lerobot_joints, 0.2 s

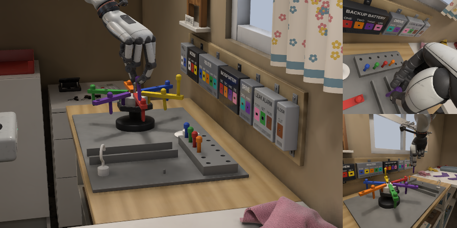R joints 13 -9 119 -45 49 43, 543 -177 227, 2 -1 -100, 65 -76 2, 7, tips 22 51 176, 33 77 178, 9 82 178, -15 61 80, -31 59 72. Torso joints 443. Base. Camera 243 -1760 583, 23 93 -28, 97 -24 0
{"j1.pos": 13.1, "j2.pos": -8.8, "j3.pos": 118.8, "j4.pos": -45.4, "j5.pos": 49.0, "j6.pos": 42.6, "grip.pos": 5, "thumb_x.pos": 21.6, "thumb_y.pos": 51.0, "thumb_z.pos": 176.2, "index_x.pos": 33.1, "index_y.pos": 76.7, "index_z.pos": 177.6, "middle_x.pos": 9.1, "middle_y.pos": 81.6, "middle_z.pos": 178.1, "ring_x.pos": -14.8, "ring_y.pos": 60.7, "ring_z.pos": 79.9, "little_x.pos": -31.1, "little_y.pos": 59.0, "little_z.pos": 72.4, "t1.pos": 442.8, "forward.pos": 0.0, "left.pos": 0.0, "turn_left.pos": 0.0}

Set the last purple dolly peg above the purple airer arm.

{"j1.pos": 6.3, "j2.pos": -14.1, "j3.pos": 121.9, "j4.pos": -50.3, "j5.pos": 58.4, "j6.pos": 47.8, "grip.pos": 0, "thumb_x.pos": 21.5, "thumb_y.pos": 60.3, "thumb_z.pos": 173.4, "index_x.pos": 32.7, "index_y.pos": 73.7, "index_z.pos": 177.2, "middle_x.pos": 8.8, "middle_y.pos": 75.4, "middle_z.pos": 175.2, "ring_x.pos": -15.1, "ring_y.pos": 61.1, "ring_z.pos": 79.4, "little_x.pos": -30.2, "little_y.pos": 58.5, "little_z.pos": 72.8, "t1.pos": 442.8, "forward.pos": 0.0, "left.pos": 0.0, "turn_left.pos": 0.0}
